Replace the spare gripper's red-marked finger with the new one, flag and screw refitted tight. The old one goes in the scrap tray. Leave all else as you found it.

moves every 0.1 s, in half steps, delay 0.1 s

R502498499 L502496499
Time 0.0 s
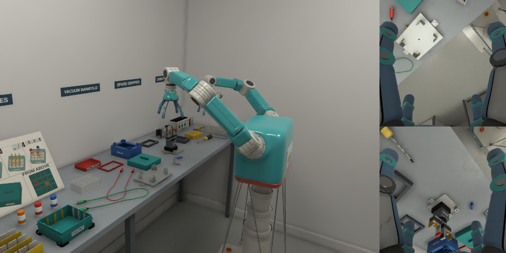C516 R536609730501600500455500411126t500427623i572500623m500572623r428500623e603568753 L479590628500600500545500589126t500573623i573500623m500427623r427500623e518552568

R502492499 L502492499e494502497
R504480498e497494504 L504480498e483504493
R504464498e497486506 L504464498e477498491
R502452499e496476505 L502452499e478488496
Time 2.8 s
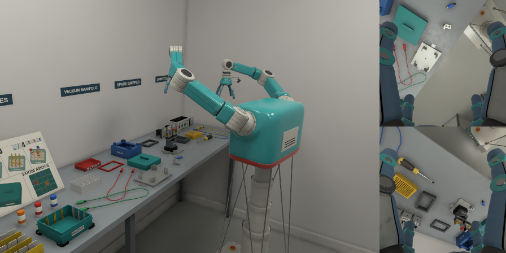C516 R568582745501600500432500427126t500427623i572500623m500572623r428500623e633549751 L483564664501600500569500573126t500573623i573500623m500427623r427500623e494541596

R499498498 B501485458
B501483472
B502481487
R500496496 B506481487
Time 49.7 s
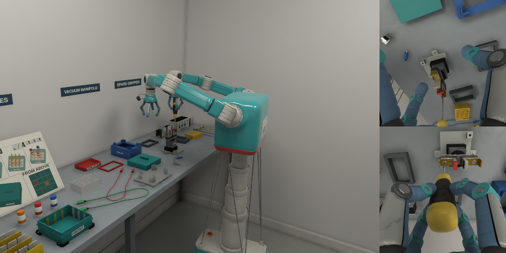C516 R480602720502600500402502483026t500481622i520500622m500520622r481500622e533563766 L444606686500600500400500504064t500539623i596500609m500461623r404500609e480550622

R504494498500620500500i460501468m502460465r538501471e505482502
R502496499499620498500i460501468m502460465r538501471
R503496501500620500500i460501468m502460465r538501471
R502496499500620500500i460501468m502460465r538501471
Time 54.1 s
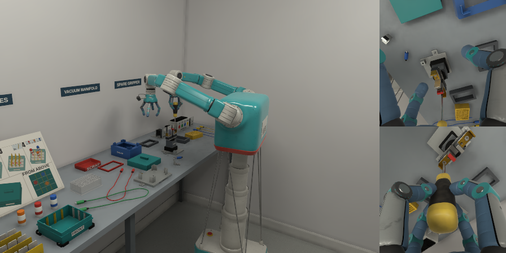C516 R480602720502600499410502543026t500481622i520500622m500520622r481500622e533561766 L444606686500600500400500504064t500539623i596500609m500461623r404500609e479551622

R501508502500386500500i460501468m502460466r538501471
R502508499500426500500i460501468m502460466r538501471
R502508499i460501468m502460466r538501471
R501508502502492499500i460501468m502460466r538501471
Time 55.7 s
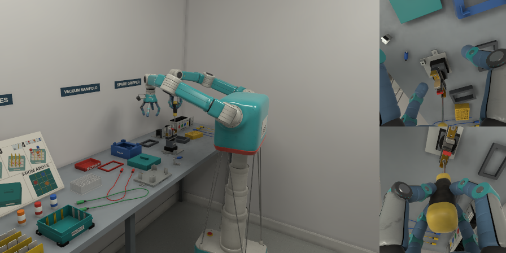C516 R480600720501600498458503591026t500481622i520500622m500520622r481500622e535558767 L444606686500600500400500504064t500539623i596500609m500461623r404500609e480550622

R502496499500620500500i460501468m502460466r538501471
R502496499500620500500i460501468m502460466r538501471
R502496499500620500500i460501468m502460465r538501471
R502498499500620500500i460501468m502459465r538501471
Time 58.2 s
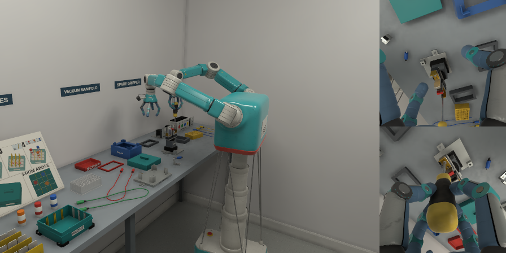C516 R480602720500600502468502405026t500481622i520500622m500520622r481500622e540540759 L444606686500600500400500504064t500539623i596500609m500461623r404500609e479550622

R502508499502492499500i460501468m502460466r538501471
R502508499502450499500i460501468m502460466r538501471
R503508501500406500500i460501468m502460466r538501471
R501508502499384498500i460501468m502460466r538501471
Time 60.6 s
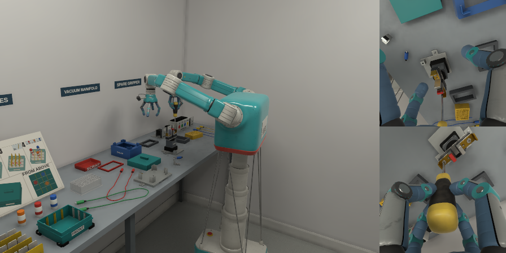C516 R480602720502600500405502532026t500481622i520500622m500520622r481500622e533561766 L444606686500600500400500504064t500539623i596500609m500461623r404500609e480551622

R503508501502388499500i460501468m503460466r538501471
R502508499502428499500i460501468m503460466r538501471
Ri460501468m503460466r538501471
Ri460501468m503460466r538501471
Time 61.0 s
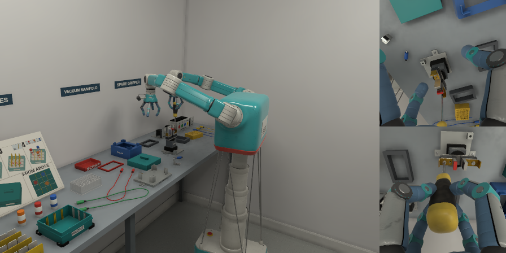C516 R481602720501600502405502468026t500481622i520500622m500520622r481500622e533563766 L444606686500600500400500504064t500539623i596500609m500461623r404500609e480551622

Ri460501468m503460466r538501471
R501506502500506500500i460501468m503460466r538501471
R501498502500548500500i460501468m503460466r538501471
R503488501499594498500i460501468m503460466r538501471
R502486499499616498500i460501468m503460465r538501471
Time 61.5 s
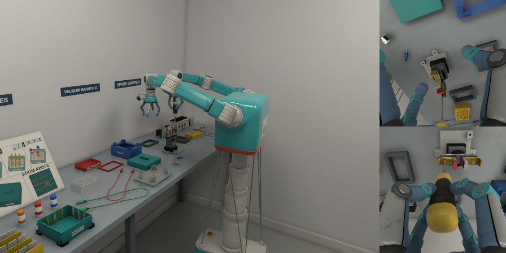C516 R480602720502600501402502482026t500481622i520500622m500520622r481500622e533562766 L444606686500600500400500504064t500539623i596500609m500461623r404500609e480551622

R502490499500620500500i460501468m503460465r538501471e507480501
R502494499500620500500i460501468m503460466r538501471
R502496499500620500500i460501468m503460466r538501471
R502498499500620500500i460501468m503460466r538501471
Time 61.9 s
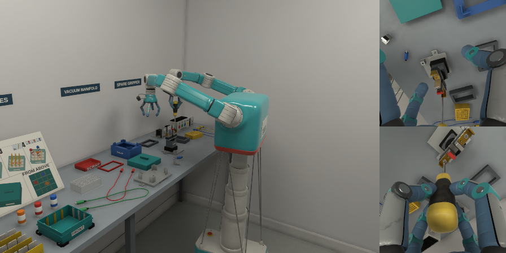C516 R480600720503600499423502564026t500481622i520500622m500520622r481500622e534559766 L444606686500600500400500504064t500539623i596500609m500461623r404500609e480551622

R502496499500620500500i460501468m503460465r538501471
R504496498500620500500i460501468m503460465r538501471
R504496500500620500500i460501468m503460466r538501471
R503496501500620500500i460501468m503460466r538501471
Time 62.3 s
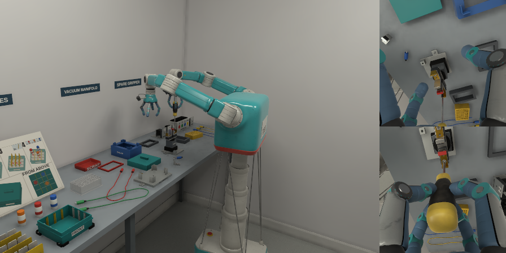C516 R480600720501600498502502600026t500481622i520500622m500520622r481500622e535556766 L444606686500600500400500504064t500539623i596500609m500461623r404500609e480551622

R502496499500620500500i460501468m503460466r538501471
R502498499500620500500i460501468m503460465r538501471
R502496499500620500500i460501468m503460465r538501471e510476497
R502496499500620500500i460501468m503460466r538501471
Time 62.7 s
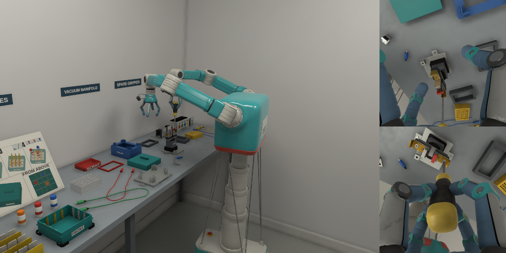C516 R480600720499600498579502561026t500481622i520500622m500520622r481500622e536553767 L444606686500600500400500504064t500539623i596500609m500461623r404500609e480551622

R504496498500620500500i460501468m503460466r538501471
R504498498500620500500i460501468m503460466r538501471
R502496499500620500500i460501468m503460466r538501471
R502496499500620500500i460501468m503460465r538501471
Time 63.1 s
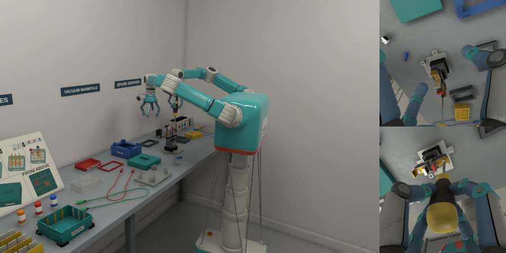C516 R480600720498600499597502477026t500481622i520500622m500520622r481500622e538548765 L444606686500600500400500504064t500539623i596500609m500461623r404500609e480550622

R502496499500620500500i460501468m503460465r538501471
R502498499500620500500i460501468m503460466r538501471
R502498499500620500500i460501468m503460466r538501471e508474480
R502496499500620500500i460501468m503460466r538501471
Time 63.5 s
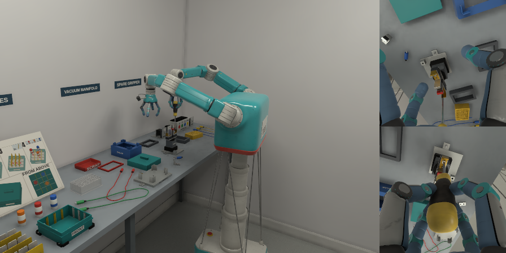C516 R480600720499600501543502410026t500481622i520500622m500520622r481500622e539544762 L444606686500600500400500504064t500539623i596500609m500461623r404500609e480551622

R504496498500612500500i460501468m503460466r538501471
R504496498500570500500i460501468m503460466r538501471
R502496499500526500500i460501468m503460465r538501470
Ri460501468m503460465r538501470
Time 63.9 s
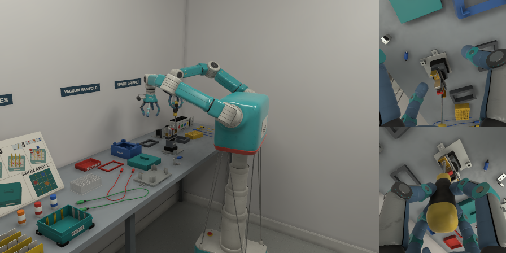C516 R481600720500600502470502405026t500481622i520500622m500520622r481500622e541539759 L444606686500600500400500504064t500539623i596500609m500461623r404500609e480550622

Ri460501468m503460466r538501471
Ri460501468m503460466r538501471
R500498500i460501468m503460466r538501471
R499500498i460501468m503460466r538501471
R499502498i460501468m503460465r538501470
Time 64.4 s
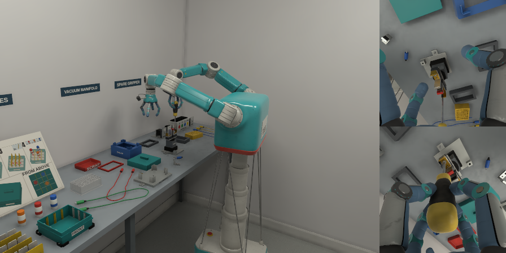C516 R480600720500600502468502405026t500481622i520500622m500520622r481500622e540539758 L444606686500600500400500504064t500539623i596500609m500461623r404500609e479550622

Ri460501468m503460465r538501470
R502502499i460501468m503460466r538501471
R502506499i460501468m503460466r538501471
R503508501i460501468m503460466r538501471
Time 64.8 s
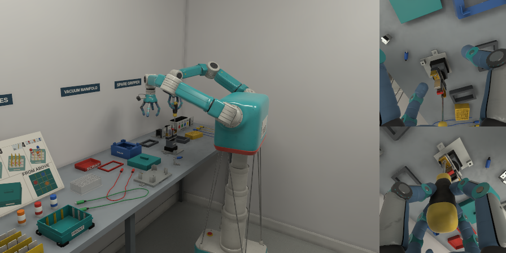C516 R480602720500600502468502405026t500481622i520500622m500520622r481500622e540540758 L444606686500600500400500504064t500539623i596500609m500461623r404500609e480550622

R503506501501492502500i460501468m503460466r538501471
R503506501500452500500i460501468m503460466r538501471
R503504501502406499500t501530478i460501468m503460466r538501471
R503504501502384499500t501530478i460501468m503460466r538501471
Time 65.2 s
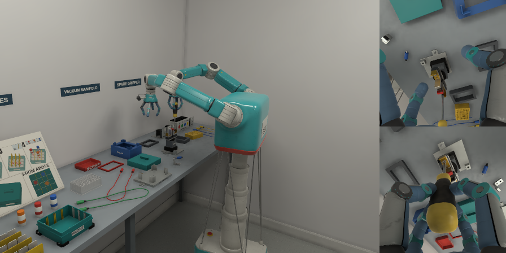C516 R480602720499600502492502400026t500481622i520500622m500520622r481500622e540541759 L444606686500600500400500504064t500539623i596500609m500461623r404500609e480550622

R502504499500378500500i460501468m503460466r538501471
R503504501500378500500t501531478i460501468m503460466r538501471
R501504502503378501500i460501468m503460466r538501471
R501504502503378501500i460501468m503460466r538501471
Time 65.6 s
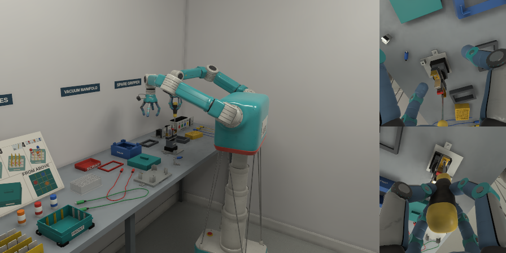C516 R480602720498600500572502431026t500480622i520500622m500520622r481500622e539546763 L444606686500600500400500504064t500539623i596500609m500461623r404500609e479551622

R502502499500378500500t501531478i460501468m503460466r538501471
R503502501500380500500t501531478i460501468m503460466r538501471
R501502502501380502500i460501468m503460466r538501471
R500502500501378502500t501531478i460501468m503460466r538501471
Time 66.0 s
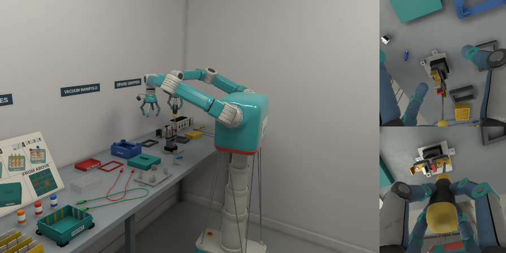C516 R480602720498600498599502513026t500480622i520500622m500520622r481500622e537551766 L444606686500600500400500504064t500539623i596500609m500461623r404500609e479551622

R502502499502378499500t501531478i460501468m503460466r538501471e494518501
R502502499502378499500t501531478i460501468m503460466r538501471
R502502499500378500500i460501468m503460466r538501471
R502502499501378502500i460501468m503460466r538501471
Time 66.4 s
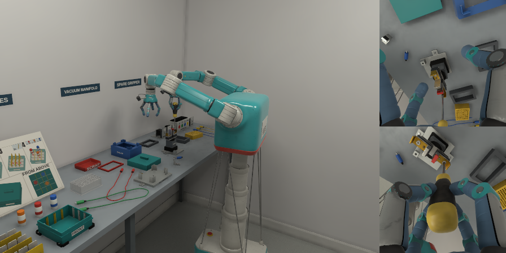C516 R480602720500600497552502586026t500480622i520500622m500520622r481500622e536555767 L444606686500600500400500504064t500539623i596500609m500461623r404500609e480551622

R500502500501378502500t501531478i460501468m503460466r538501471
R502502499500378500500i460501468m503460466r538501471
R503502501500380500500i460501468m503460466r538501471
R502502499500380500500i460501468m503460466r538501471
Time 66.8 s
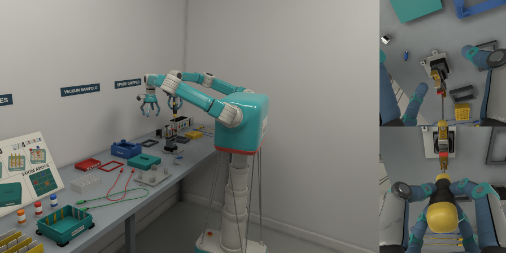C516 R480602720502600498466503594026t500481622i520500622m500520622r481500622e534558766 L444606686500600500400500504064t500539623i596500609m500461623r404500609e480551622

R502502499500378500500i460501468m503460466r538501471
R502502499500378500500i460501468m503460466r538501471
R502502499501378502500i460501468m503460466r538501471
R502502499501378502500i460501468m503460466r538501471
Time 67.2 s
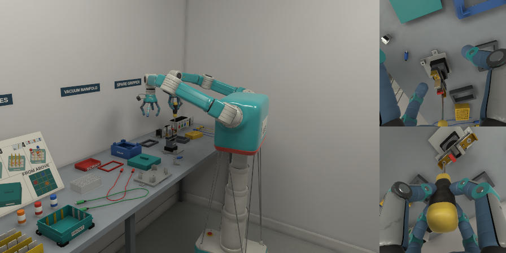C516 R480602720503600500405503532026t500481622i520500622m500520622r481500622e533561766 L444606686500600500400500504064t500539623i596500609m500461623r404500609e480551622

R503502501502386499500i460501468m503460466r538501471
R502502499502428499500i460501468m503460466r538501471
R502502499500474500500i460501468m503460466r538501471
R502502499500494500500i460501468m503460466r538501471
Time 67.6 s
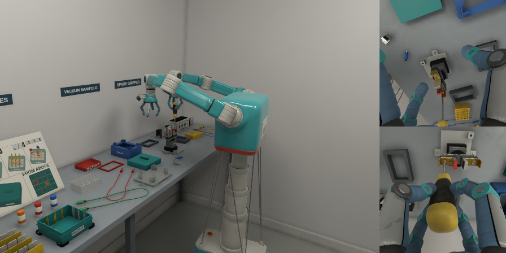C516 R480602720502600502405502469026t500481622i520500622m500520622r481500622e532563765 L444606686500600500400500504064t500539623i596500609m500461623r404500609e480551622

Ri460501468m503460466r538501471
Ri460501468m503460466r538501471
R502502499500508500500i460501468m503460466r538501471e504492503
R503494501500550500500i460501468m503460466r538501471e503488501
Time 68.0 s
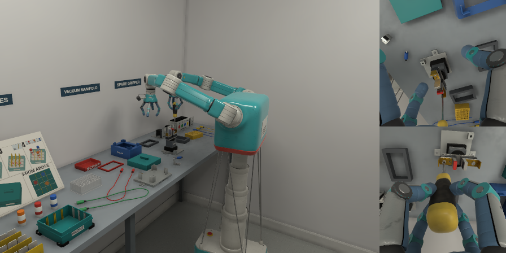C516 R480602720502600502405502468026t500481622i520500622m500520622r481500622e532563765 L444606686500600500400500504064t500539623i596500609m500461623r404500609e480551622

R503486501500594500500i460501468m503460466r538501471
R502486499500616500500t501531478i460501468m503459465r538501470
R502492499500620500500t501531478i460501468m503459465r538501470
R502496499500620500500t501531478i460501468m503460466r538501471
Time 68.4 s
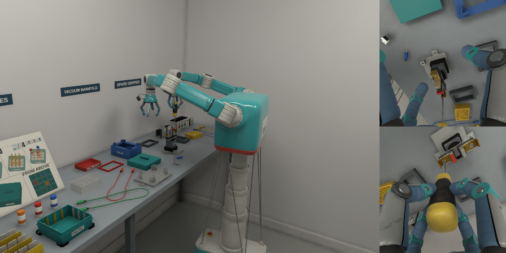C516 R480601720503600500407502535026t500480622i520500622m500520622r481500622e533560765 L444606686500600500400500504064t500539623i596500609m500461623r404500609e479550622

R502496499500620500500t501531478i460501468m503460466r538501470
R502496499498620501500t501531478i460501468m503460465r538501470
R504496498498620501500t501531478i460501468m503459465r538501470
R502496499500620500500t501531478i460501468m503460465r538501470e510478502
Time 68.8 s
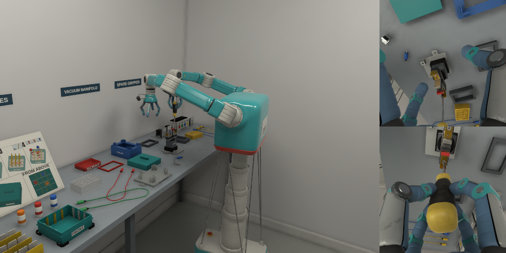C516 R480601720502600498469503595026t500480622i520500622m500520622r481500622e534558766 L444606686500600500400500504064t500539623i596500609m500461623r404500609e479550622

R502496499500620500500t501531478i460501468m503460466r538501471
R502496499500620500500t501531478i460501468m503460466r538501471
R504496500500620500500t501531478i460501468m503460465r538501470
R503496501500620500500t501531478i460501468m503459465r538501470
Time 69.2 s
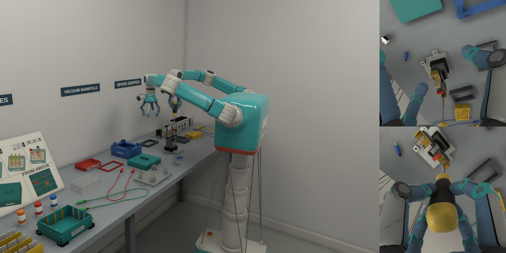C516 R480601720500600498555502584026t500480622i520500622m500520622r481500622e536554766 L444606686500600500400500504064t500539623i596500609m500461623r404500609e480551622

R502496499500620500500t501531478i460501468m503460465r538501470
R502498499500620500500t501531478i460501468m503460466r538501470
R502496499500620500500t501531478i460501468m503460466r538501471
R502496499500620500500t501531478i460501468m503460465r538501470
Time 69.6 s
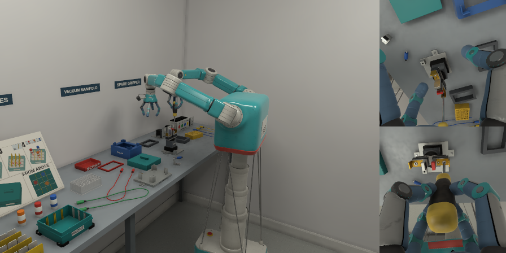C516 R480601720498600499600502510026t500480622i520500622m500520622r481500622e537550766 L444606686500600500400500504064t500539623i596500609m500461623r404500609e480550622

R504496498498620501500t501531478i460501468m503459465r538501470
R504498498500620500500t501531478i460501468m503460465r538501470
R502496499500620500500t501531478i460501468m503460466r538501470e507474483
R502498499500620500500t501531478i460501468m503460466r538501470
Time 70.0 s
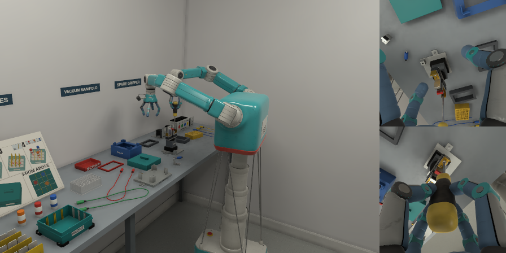C516 R480601720498600501570502428026t500480622i520500622m500520622r481500622e538546764 L444606686500600500400500504064t500539623i596500609m500461623r404500609e480550622

R502502499500620500500t501531478i460501468m503460465r538501470
R502508499500620500500t501531478i460501468m503459465r538501470
R502508499500602500500t501531478i460501468m503460465r538501470
R504504498500520500500t501531478i460501468m503460466r538501470
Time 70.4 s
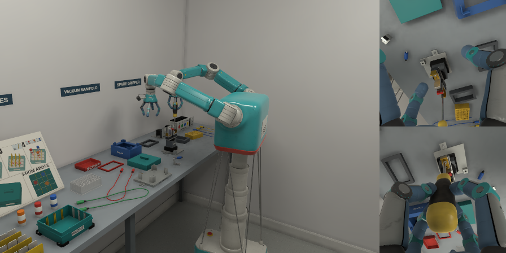C516 R480602720499600502489502401026t500480622i520500622m500520622r481500622e539541760 L444606686500600500400500504064t500539623i596500609m500461623r404500609e479550622

R504502498500432500500t501531478i460501468m503460466r538501470
R501502502500388500500t501531478i460501468m503460466r538501470
R501502502500378500500t501531478i460501468m503460466r538501471
R503502501502374499500t501531478i459501468m503460466r538501470
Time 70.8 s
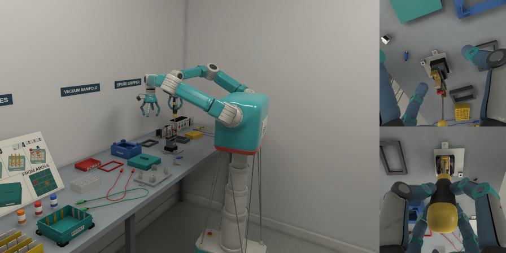C516 R480602720498600501533502406025t500481622i522500622m500519621r483500621e539543761 L444606686500600500400500504064t500539623i596500609m500461623r404500609e479550622

R502502499501372502500t501530478i456501467m503463468r533502474
R502500499501372502500t501533476i454501465m504469473r526501480
R501500497498370501500t501536475m505475479r522500484e496520514
R502500499498370501500t501541473i458499466m505481485r525499481
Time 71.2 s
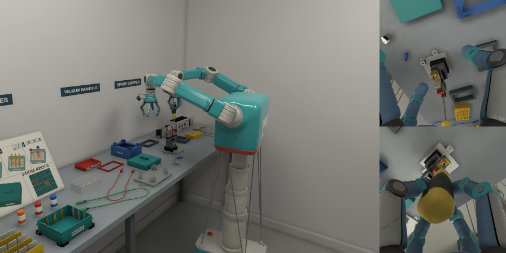C516 R480602720498600500594502465022t500469625i519500622m500505615r487500620e538548764 L444606686500600500400500504064t500539623i596500609m500461623r404500609e479550622

R502500499500372500500i466498470m505486490r526498480
R504498498500374500500t500547472i474497478m504488493r526497481
R502498499500374500500t501546472i475500477m500480482r532497475
R500500500501374502500t501542473i477500479m500479481r540497469
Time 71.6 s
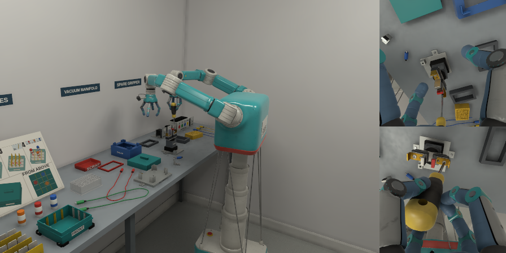C516 R480602720499600498584502553018t500473623i506500616m500504615r476500624e536552766 L444606686500600500400500504064t500539623i596500609m500461623r404500609e479550622

R500500500501376502500t501536475m500477480r547498465
R502500499501376502500t500530480r553500460
R502496499501378502500t500520485r557500459
R502496499499378503500t500513490
